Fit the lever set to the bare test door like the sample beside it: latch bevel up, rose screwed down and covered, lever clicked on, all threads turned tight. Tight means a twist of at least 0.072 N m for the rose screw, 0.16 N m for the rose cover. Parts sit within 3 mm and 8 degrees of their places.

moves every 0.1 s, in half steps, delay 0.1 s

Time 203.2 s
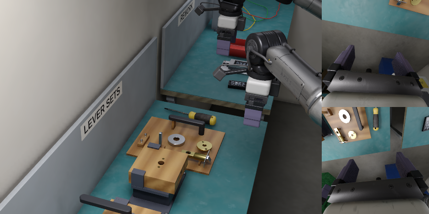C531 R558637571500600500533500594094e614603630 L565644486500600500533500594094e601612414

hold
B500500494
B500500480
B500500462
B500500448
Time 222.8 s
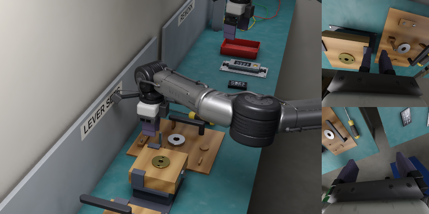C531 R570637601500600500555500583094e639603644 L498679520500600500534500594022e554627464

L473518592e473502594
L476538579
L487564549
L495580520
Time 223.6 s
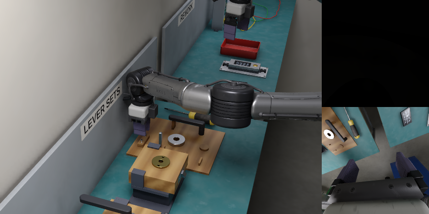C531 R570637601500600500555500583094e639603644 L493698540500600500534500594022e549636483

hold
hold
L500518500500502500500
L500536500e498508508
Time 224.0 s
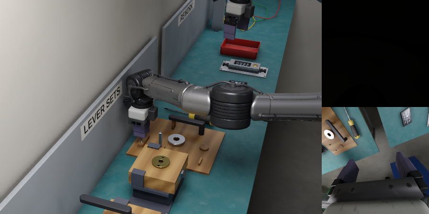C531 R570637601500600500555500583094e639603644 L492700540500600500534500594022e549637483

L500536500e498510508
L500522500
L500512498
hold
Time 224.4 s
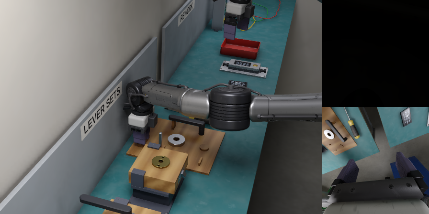C531 R570637601500600500555500583094e639603644 L493706540500600500535500594022e549639484

hold
L500500500500500500478
hold
hold
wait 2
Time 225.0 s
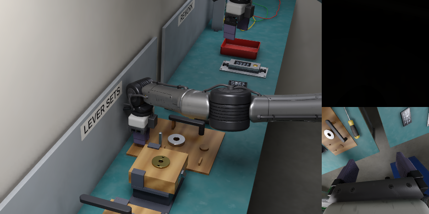C531 R570637601500600500555500583094e639603644 L492706540500600500535500594011e549639484

hold
hold
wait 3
L500484500500498500500
L500466500500494500500
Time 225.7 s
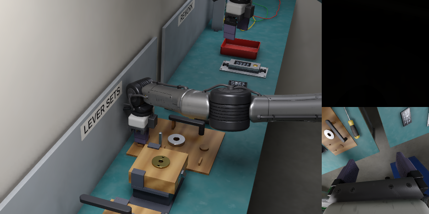C531 R570637601500600500555500583094e639603644 L493706540500600500535500594008e549638484

L498444500500480500500
L500428500500466500500
L502410496500450500500e504452492
L503404486500438498500
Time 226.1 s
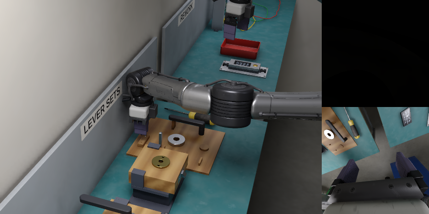C531 R570637601500600500555500583094e639603644 L493692540500600500516500599008e549631482

L510424459500420498500
L516454431500406500500
L523480411500398500500e523484415
L525494403500396498500e531488410
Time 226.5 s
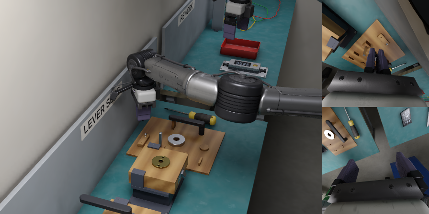C531 R570637601500600500555500583094e639603644 L495678529499600500455500589008e553625468

L525500401500398498500
L525502401500398500500
L527502400500396500500
L525502403500396498500
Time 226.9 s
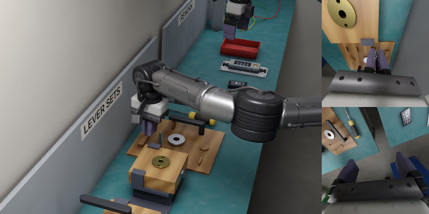C531 R570637601500600500555500583094e639603644 L500678510500600500409499542008e559625454

L523502407500402498500e542516430
L521502413498410500500e543512438
L515508437498428500500
L510514465500448500500
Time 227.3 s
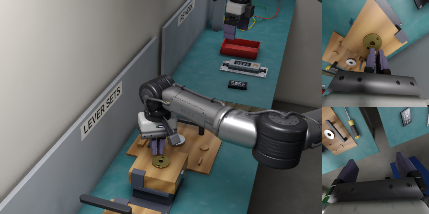C531 R570637601500600500555500583094e639603644 L505679488500600500407500464008e569630436

L503510488500472500500
L500504498
hold
hold
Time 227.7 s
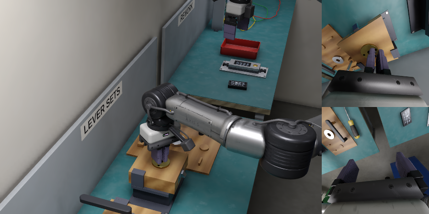C531 R570637601500600500555500583094e639603644 L506680485500600500415500448008e570631435

L500508500
L500516502
L500516502
L500512500
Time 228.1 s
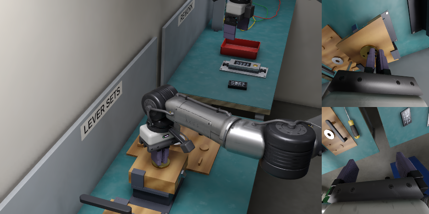C531 R570637601500600500555500583094e639603644 L506682485500600500414500448008e570631435

L500512498
L500510500
L500506500
hold
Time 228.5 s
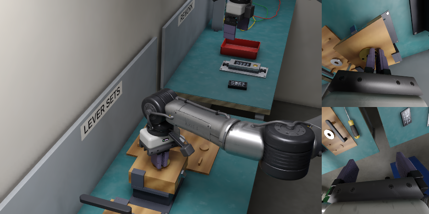C531 R570637601500600500555500583094e639603644 L506685485500600500414500448008e570632435

hold
L500500500500548500500
L500500500500596500500
L500500500500612500500
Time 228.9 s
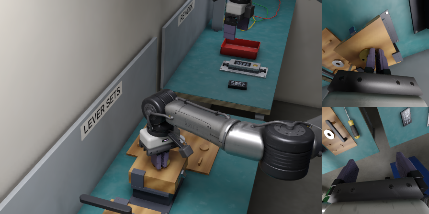C531 R570637601500600500555500583094e639603644 L506685485500600500404500470008e570632435

L500500500500612500500e498496502
L500500500500614500500
L500500500500614500500
L500500500500614500500
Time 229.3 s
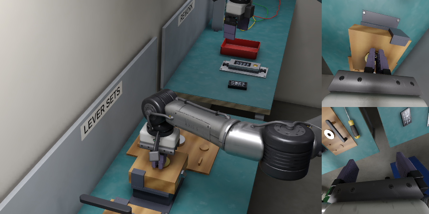C531 R570637601500600500555500583094e639603644 L506685485500600500414500552008e570632435

L500500500500614500500e500500500
L500500500500614500500
L500500500500616500500
L500500500500614500500e498498502
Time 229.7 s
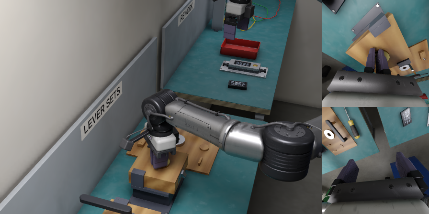C531 R570637601500600500555500583094e639603644 L506685485500600500483500598008e570633435

L500500500500614500500
L500500500500614500500
L500500500500614500500
L500500500500616500500e498496502
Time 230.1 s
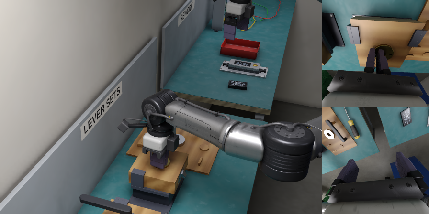C531 R570637601500600500555500583094e639603644 L506685485500600500563500578008e570633435

L500500498500616500500
L500500498500614500500
L500500498500614500500
L500500500500614500500
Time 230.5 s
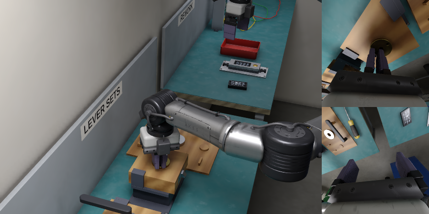C531 R570637601500600500555500583094e639603644 L506685485500600500600500503008e570633435

L500500500500614500500e502494500
L500500500500614500500
L500500498500614500500
L500500498500616502500
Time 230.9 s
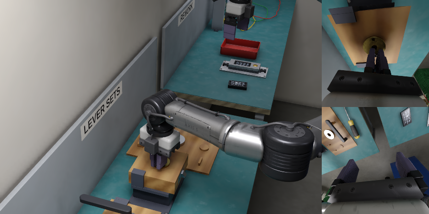C531 R570637601500600500555500583094e639603644 L506685485500600500568500427008e570633435

L500500500500616502500
L500500500500614500500e502494500
L500500500500610500510
L500500500500592500507
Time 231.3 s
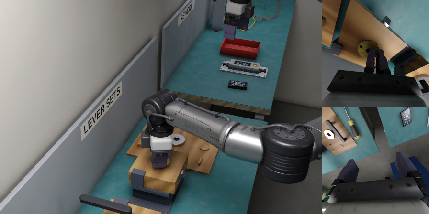C531 R570637601500600500555500583094e639603644 L506685485500600500490500401008e570633435

L500500500500566500500
L500500500500536500500
hold
hold
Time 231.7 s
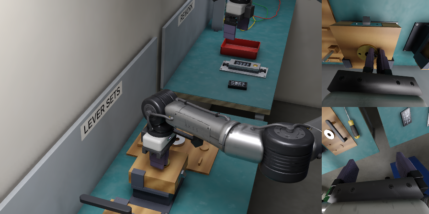C531 R570637601500600500555500583094e639603644 L506685485500600500450500413015e570633435

hold
hold
hold
L500488500500480500500
L500476500500458500507
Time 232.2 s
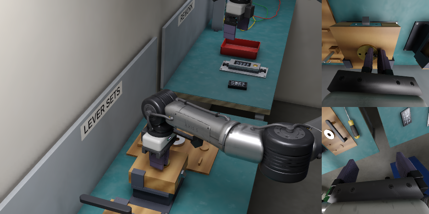C531 R570637601500600500555500583094e639603644 L506684485500600500455500410015e570633435

L498472504500444500500
L497476512500436500500
L496486530500424500500e487484519
L492496544500412500500e480480529
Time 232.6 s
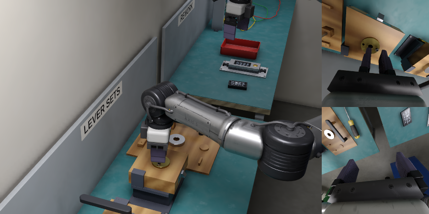C531 R570637601500600500555500583094e639603644 L505679488500600500502500400022e569631436

L491500551500406500500
L491500551500402500500
L493500552500402500500
L493500552500402500500e476486539
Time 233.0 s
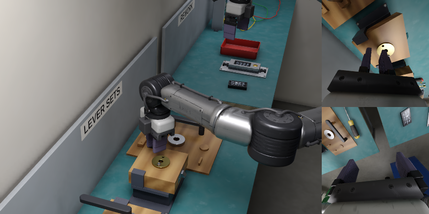C531 R570637601500600500555500583094e639603644 L504679498500600500561500420022e565629442

L491500553500402500500e478480541
L489500555500402500500
L490500567500400500500
L488500579500400500500
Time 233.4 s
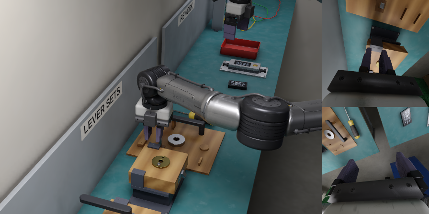C531 R570637601500600500555500583094e639603644 L502679512500600500600500491022e559625454

L487500589500402500500e472480576
L485500595500402500500
L483498597500402500500
L483504595500404500500
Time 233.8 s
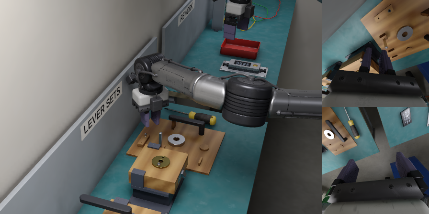C531 R570637601500600500555500583094e639603644 L498679532500600500580500560022e553622472

L485520589500410502500e483500589
L488540577500422502500e488508579
L493564546502450500500e491526551
L499578518502478500500e491536525
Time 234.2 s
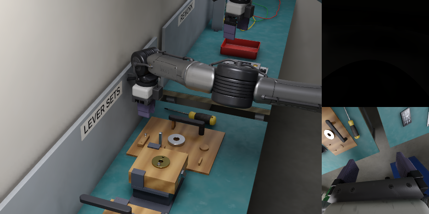C531 R570637602500600500555500583094e639603644 L496687548500600500537500593022e550625489

L500570500
L500550498
L498526500
hold
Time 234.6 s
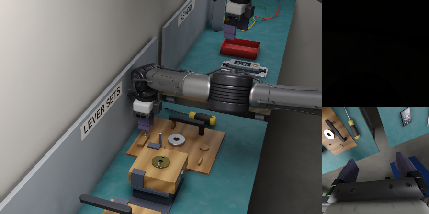C531 R570637601500600500555500583094e639603644 L496699548500600500534500594022e549631490

hold
hold
L500518500
L500536500
L500536500
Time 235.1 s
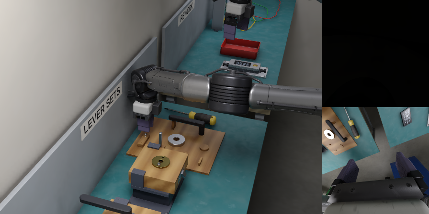C531 R570637601500600500555500583094e639603644 L496701548500600500535500594022e549633490

L500524500
L498512500
hold
hold
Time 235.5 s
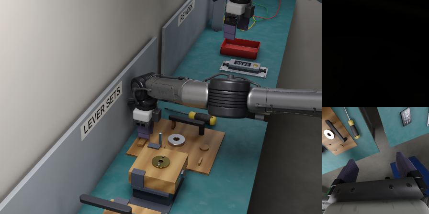C531 R570637601500600500555500583094e639603644 L495706548500600500535500594022e548635491

L502500500500500500478
hold
hold
hold
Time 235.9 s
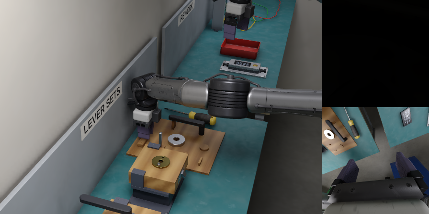C531 R570637601500600500555500583094e639603644 L496706548500600500535500594019e548635491

hold
hold
hold
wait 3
L500484500500498500500
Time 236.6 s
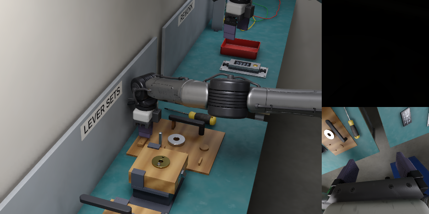C531 R570637601500600500555500583094e639603644 L496706548500600500535500594008e548635491

L500466500500494500500
L498444500500480500500e502466498
L498428500500466500500
L500412496500452500500
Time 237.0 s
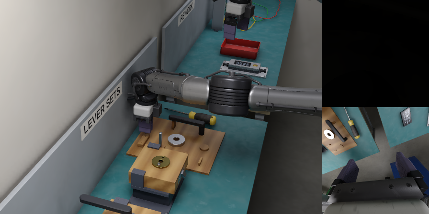C531 R570637601500600500555500583094e639603644 L496699548500600500528500596008e549631490

L503406486500440498500
L512424459500422498500e514452457
L518452433500408500500e514468431
L523478413500400500500e517492409
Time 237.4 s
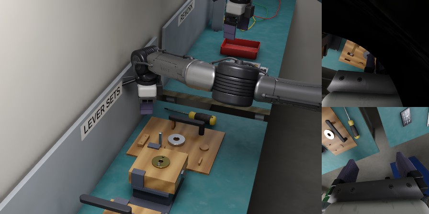C531 R570637601500600500555500583094e639603644 L497680543500600500474500597008e552619480

L525494403500398498500e523502403
L525502401500398498500e527512402
L525502401500398500500e531518404
L525500401500398500500
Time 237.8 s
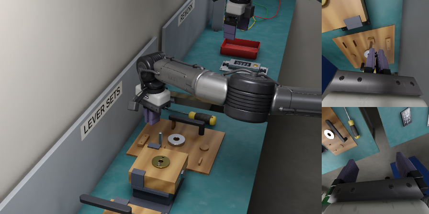C531 R570637601500600500555500583094e639603644 L502678522500600500415500553008e557621459

L525500403500398498500
L525502407500402498500
L521504415498410500500
L515508439498428500500
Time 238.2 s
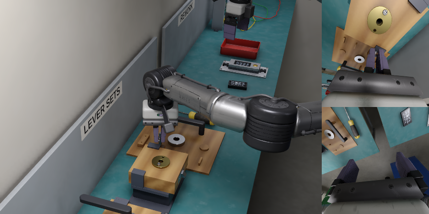C531 R570637601500600500555500583094e639603644 L507678501500600501402500481008e566626441

L508514466500450500500
L503510488500474500500
hold
hold
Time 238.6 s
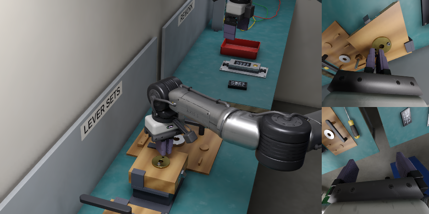C531 R570637601500600500555500583094e639603644 L509680494500600500413500452008e568628438

hold
L500508500
L500516502
L500518502
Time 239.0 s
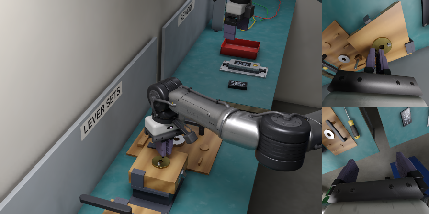C531 R570637601500600500555500583094e639603644 L509682494500600500412500452008e568629438

L500514502
L500510500
L500510500
hold
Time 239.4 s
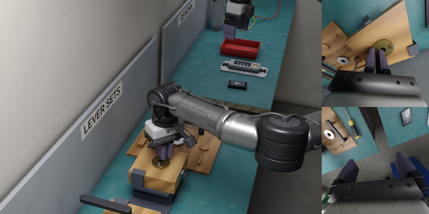C531 R570637601500600500555500583094e639603644 L509685494500600500412500452008e568629438

hold
hold
L500500500500548500500
L500500500500596500500
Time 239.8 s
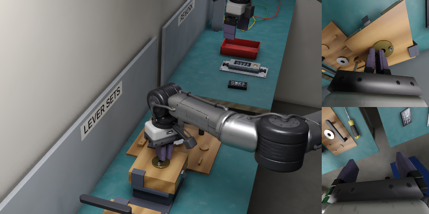C531 R570637601500600500555500583094e639603644 L509685494500600500407500464008e568630438

L500500500500614500500
L500500500500614500500
L500500500500614500500e500500500
L500500498500616500500
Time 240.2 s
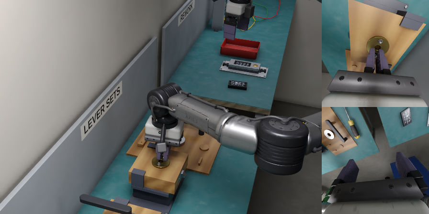C531 R570637601500600500555500583094e639603644 L509685494500600500412500547008e568631438

L500500498500616500500
L500500498500616500500e500498500
L500500498500614500500
L498500498500616500500
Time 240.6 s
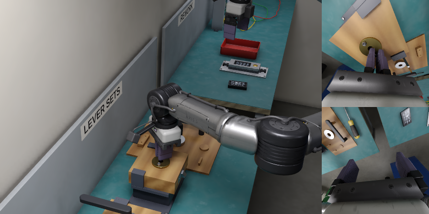C531 R570637601500600500555500583094e639603644 L509685494500600500478500598008e568631438

L498500498500616500500
L498500498500616500500e500500500
L498500498500614500500
L498500498500614502500
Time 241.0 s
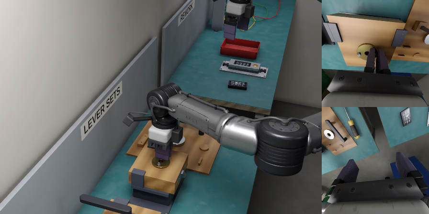C531 R570637601500600500555500583094e639603644 L509685494500600500551500586008e568631438

L498498498500616502500e500500500
L500498498500616500500
L500498500500616500500
L500498500500616500500e500500500
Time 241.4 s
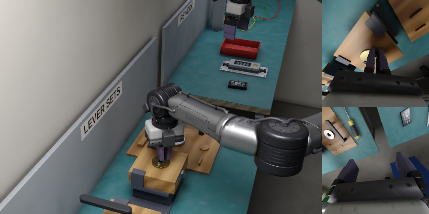C531 R570637601500600500555500583094e639603644 L509685494500600500600500507008e568632438

L500498500500616500500
L500498500500616500500
L500498498500616500500e500500500
L500498498500616502500
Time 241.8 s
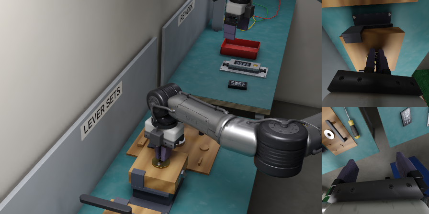C531 R570637601500600500555500583094e639603644 L509685494500600500570500428008e568632438

L500498500500616500500
L500498500500616500500e500498500
L500498500500614500500
L500498498500612500510
